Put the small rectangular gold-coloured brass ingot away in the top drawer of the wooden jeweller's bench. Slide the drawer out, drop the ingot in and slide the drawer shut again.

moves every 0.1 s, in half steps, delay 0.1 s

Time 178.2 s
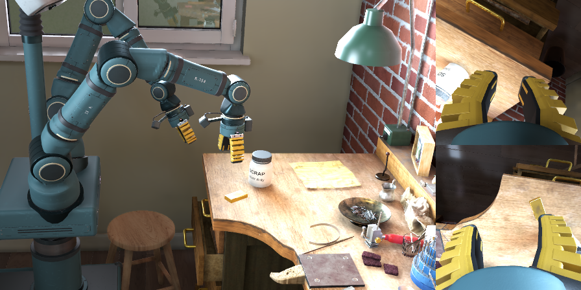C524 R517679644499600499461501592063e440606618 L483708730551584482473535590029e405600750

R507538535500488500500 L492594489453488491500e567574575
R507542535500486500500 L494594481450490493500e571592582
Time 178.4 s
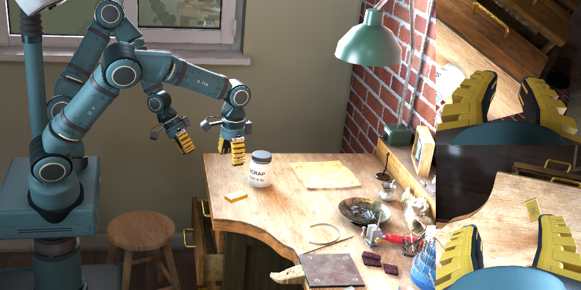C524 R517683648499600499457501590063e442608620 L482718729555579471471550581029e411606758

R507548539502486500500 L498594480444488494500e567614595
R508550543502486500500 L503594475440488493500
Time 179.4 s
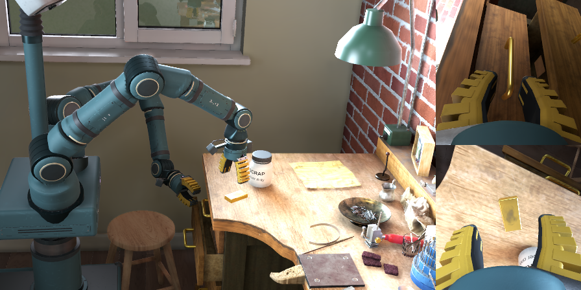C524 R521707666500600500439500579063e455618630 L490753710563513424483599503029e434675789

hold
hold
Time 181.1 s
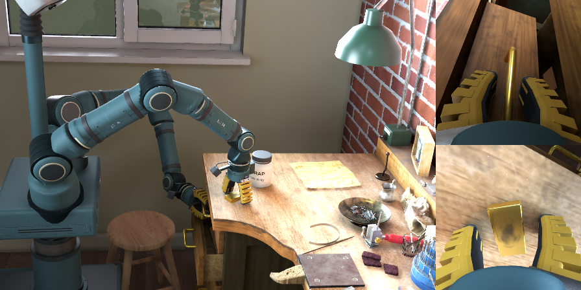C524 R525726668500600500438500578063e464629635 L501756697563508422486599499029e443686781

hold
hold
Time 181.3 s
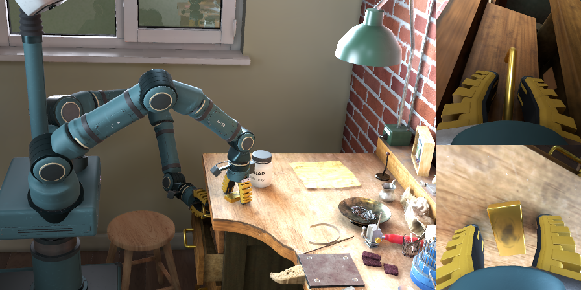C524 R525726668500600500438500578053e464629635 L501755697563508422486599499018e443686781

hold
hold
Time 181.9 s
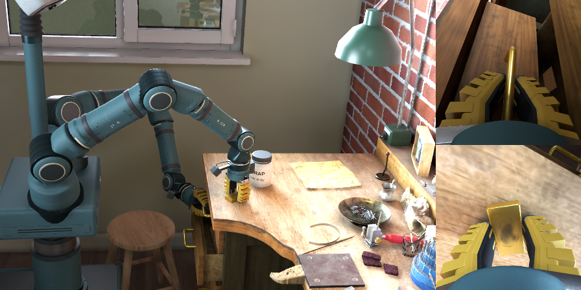C524 R525725668500600500438500578033e464629634 L500756697563508423486599499006e443686781

R494472499 L419500491
R490466500500494498500 L406500489
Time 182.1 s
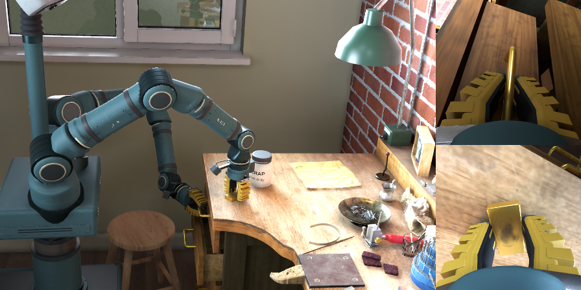C524 R524723668500600500438500578033e462627634 L493756697563508423486599499006e440687784

R488460500498488498500 L400500488
R484458501496482501500 L400500488
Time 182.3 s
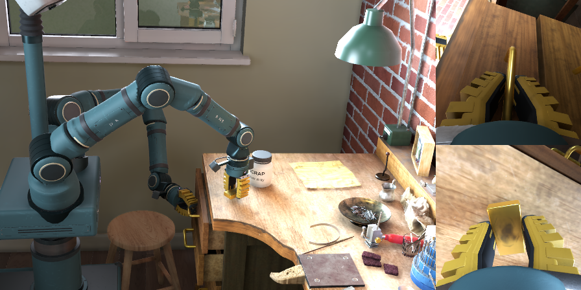C524 R523721668500600500437500577033e462626634 L486756696563508423486599499006e439687786

R480458500496480501500 L400500488
R478466500496482501500 L404500490
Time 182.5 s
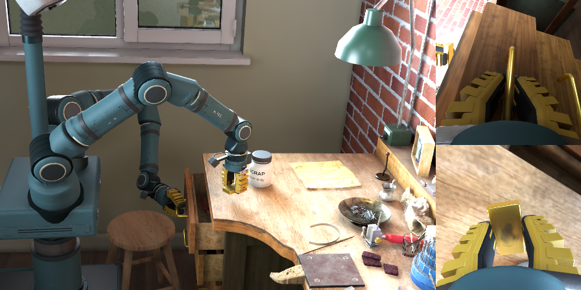C524 R522716668500600498432501573033e459623633 L475756695563508423486599499006e436689788

R478474500496484501500 L408500489
R480482502496488501500 L427500491
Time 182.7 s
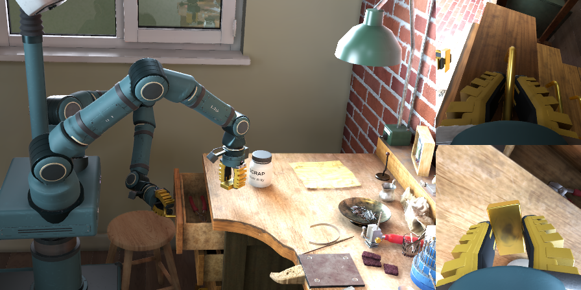C524 R520713668500600497427502568033e457621632 L465756694563508423487599499006e433691790

R486488501498492500500 L450500493
R492492500500496500500 L473500495
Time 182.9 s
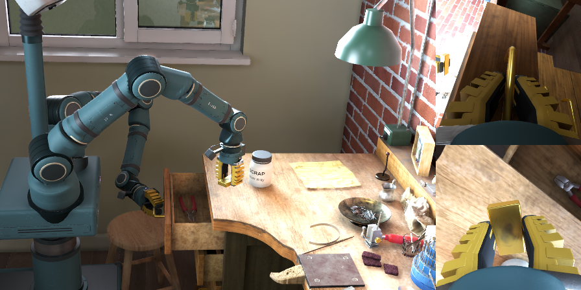C524 R517711668500600496424503565033e456619632 L457756693563508423486599499006e430693792

R498496498
R500498500500500500504
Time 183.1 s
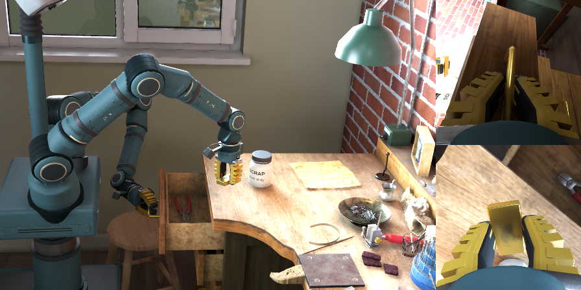C524 R516710669500600495423503563033e455618632 L454756693563508423487599499006e429694793

hold
hold
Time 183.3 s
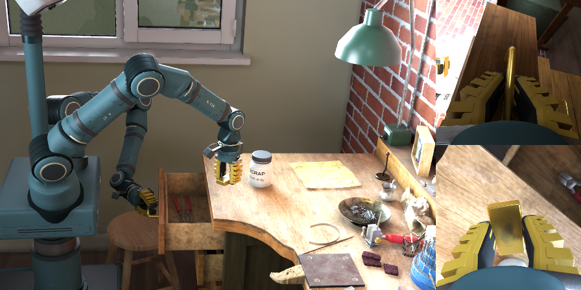C524 R516710668500600496423503563033e455618632 L454756693563508423487599499006e429694793

hold
hold
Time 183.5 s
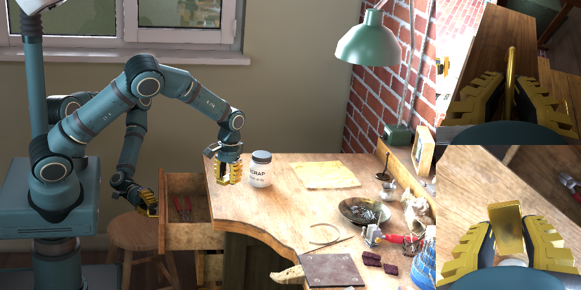C524 R516710669500600495423503563033e455618632 L454756693563508423487599499006e429694793

hold
R473496499494486501500
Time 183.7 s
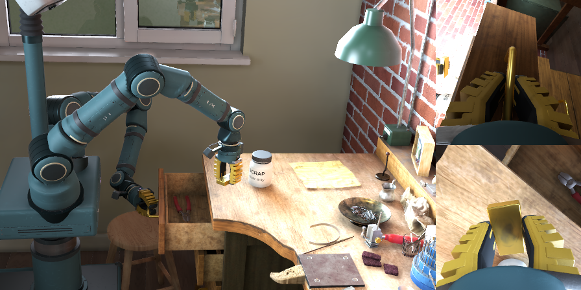C524 R516710669500600495423503563033e455618632 L454756693563508423487599499006e429694793

R445496498490472500500
R418502499484458501500
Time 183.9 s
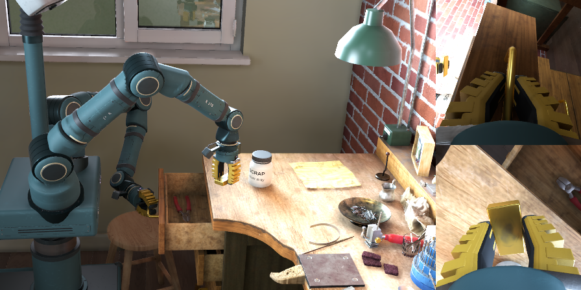C524 R513710668500600493419504558033e454617632 L454756693563508422487599499006e429694793

R406514498481452506500
R406536498477446508500
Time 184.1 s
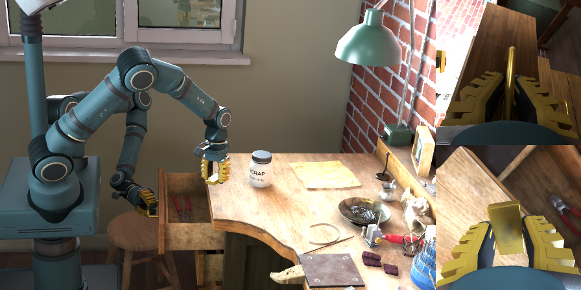C524 R504711668501599487411507544033e451614632 L454756693563508423487599499006e429694793

R416556498477446508500
R438580497476448511500
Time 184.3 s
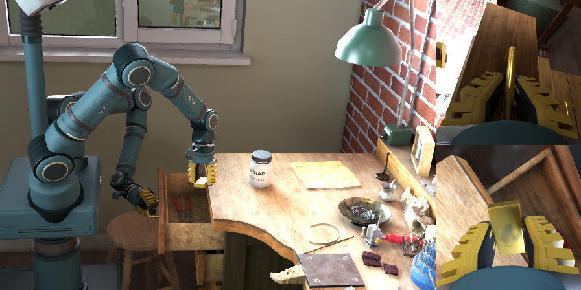C524 R495715668502598480404507525033e448612633 L454756693563508423487599499006e429694793

R461594499478450512500
R482602499484464511500
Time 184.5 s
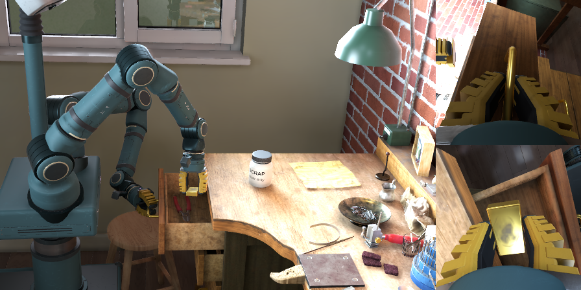C524 R489724668503596471400505507033e450613638 L454756693563508423487599499006e429694793

R492608500491476508500
R498610500496490503500
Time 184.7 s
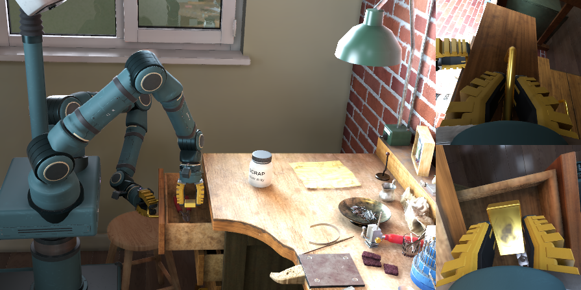C524 R487736668503594467400501494033e455619643 L454756693563508423486599499006e429694793

R498608500498496500500
R500584500
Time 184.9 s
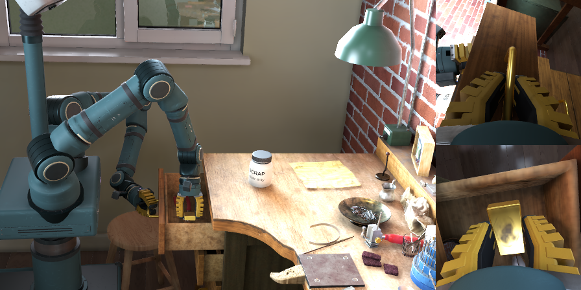C524 R487750668503594466400500491033e462630651 L454756693563508423486599499006e429694793

R500560500
R500540500
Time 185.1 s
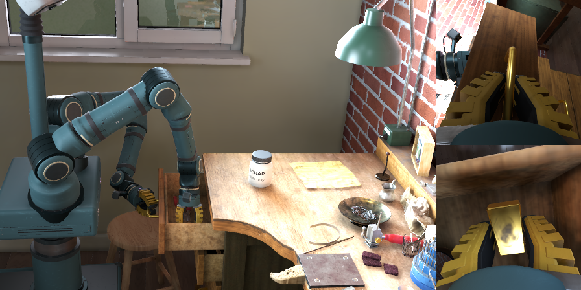C524 R487756668503594465400500491033e464634653 L454756693563508423486599499006e429694793

R498532500
R500516500
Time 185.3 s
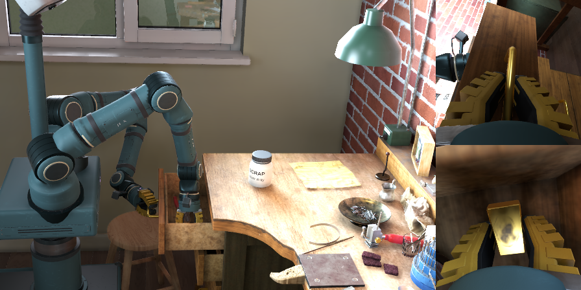C524 R487760668503594466400500491034e465637655 L454756693563508423486599499006e429694793

R498510500500500500490
R500506500498500500490
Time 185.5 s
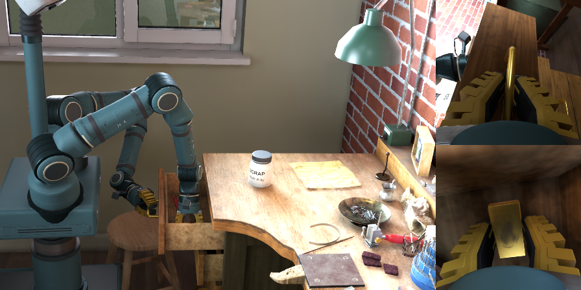C524 R487761668503594466400500491034e465638656 L454756693563508423486599499006e429694793

R498504500498500500490
hold
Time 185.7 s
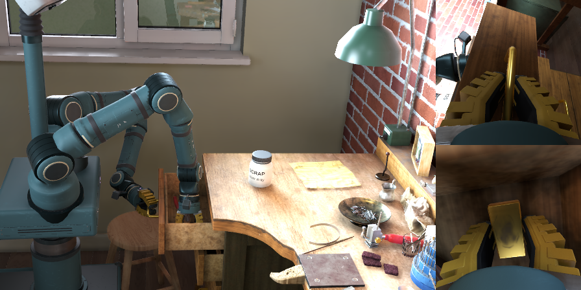C524 R487761668503594466400500491033e466638656 L454756693563508423486599499006e429694793

hold
hold
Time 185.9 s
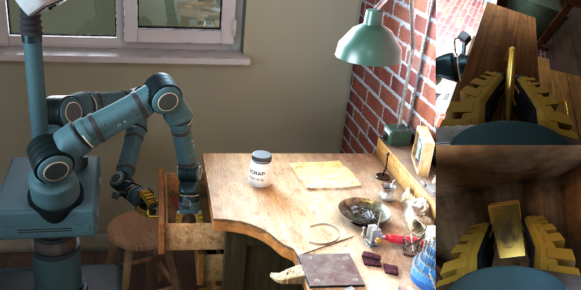C524 R487761668503594467400500491033e465638656 L454756693563508423486599499006e429694793

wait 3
R500506498498500500512
hold
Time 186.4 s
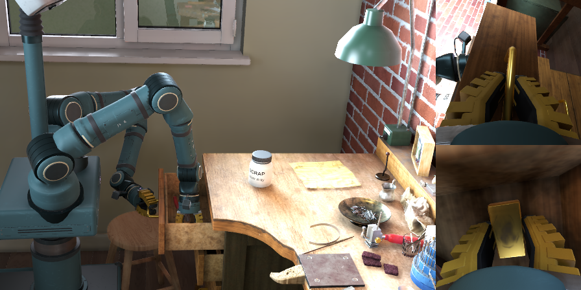C524 R487761668503594467400500491033e465638656 L454756693563508423486599499006e429694793

hold
hold
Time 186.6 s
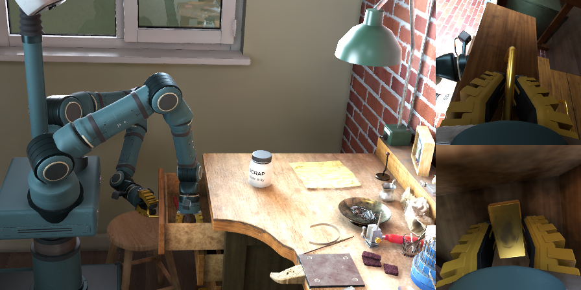C524 R487761668503594467400500491033e466638655 L454756693563508423486599499006e429695793

hold
hold
hold
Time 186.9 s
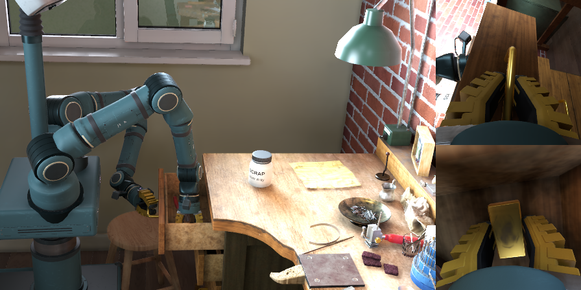C524 R487761668503594467400500491034e466638655 L454756693563508423486599499006e429694793

hold
hold
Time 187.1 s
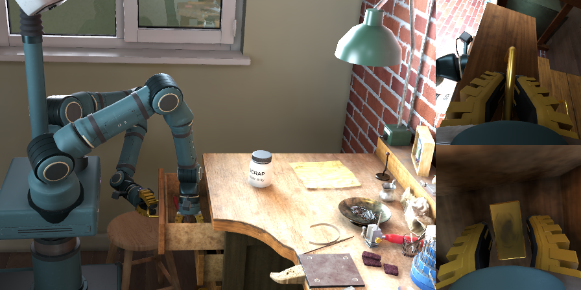C524 R487762668503594466400500491044e466639656 L454756693563508423486599499006e429694793

hold
hold
R500474500
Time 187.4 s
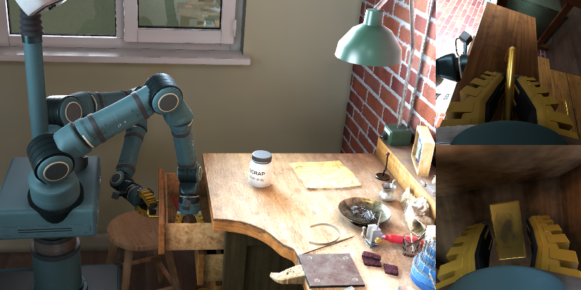C524 R487762668503594466400500491043e466639656 L454756693563508423486599499006e429694793

R500446500
R498416500
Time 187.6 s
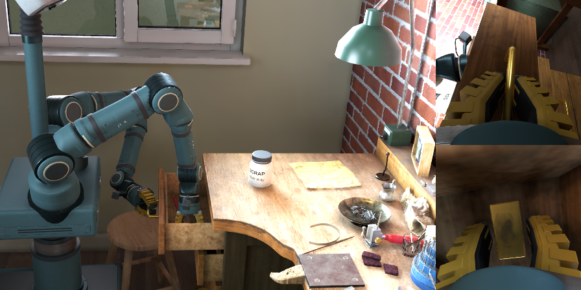C524 R487760668503594466400500491043e465637655 L454756693563508422486599499006e429694793

R500398500
R500386500
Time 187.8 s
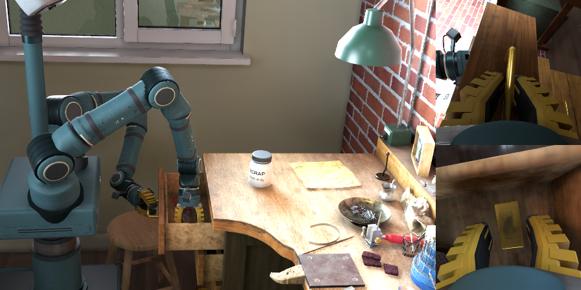C524 R487749668503594466400500491043e460627650 L454756693563508423486599499006e429694793

R500386500 L504498499
R501384496 L520498500
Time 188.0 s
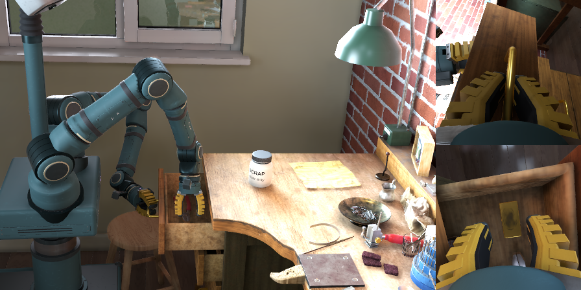C524 R487737668504594466400500491043e455620645 L454756693563508422486599499006e429694793

R504388489 L541500502
R515400462 L568500505
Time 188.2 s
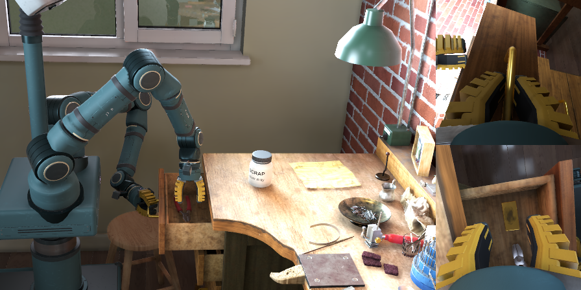C524 R487728668504594466400500491043e452616642 L455756693562508422486599499006e429694792

R525418436 L585500508
R534448412 L595500508
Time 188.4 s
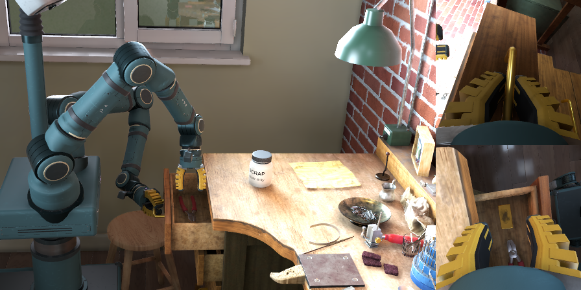C524 R488716665504594466400501491043e447611636 L461756694562508422486599499007e431692791

R540470399 L597500508
R541486393 L595500508
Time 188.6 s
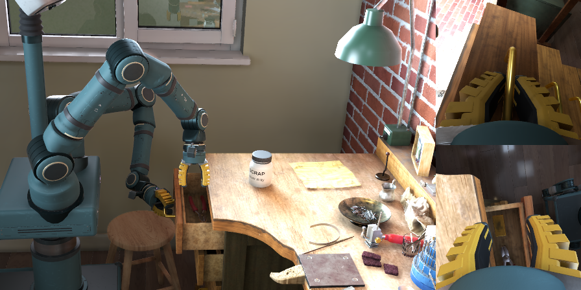C524 R491710656503594466400500491043e444608630 L470756694562508422486599499006e434690789

R537490395 L593500509
R531492417 L589500508
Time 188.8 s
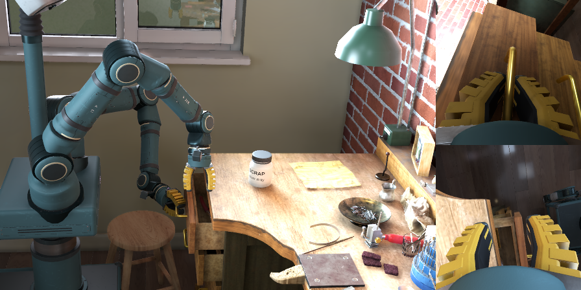C524 R497708642503594466400500491043e442607621 L483756696562507422486599498006e438687786

R521494441 L579500507
R512496469 L562500505
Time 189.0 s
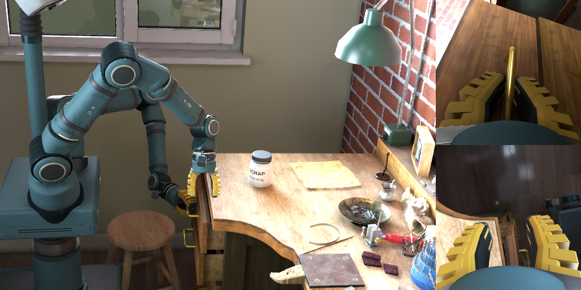C524 R499708635503594466400500491043e442607619 L489756696562508422486599499006e440687785

R504500489 L545500504
L531500502
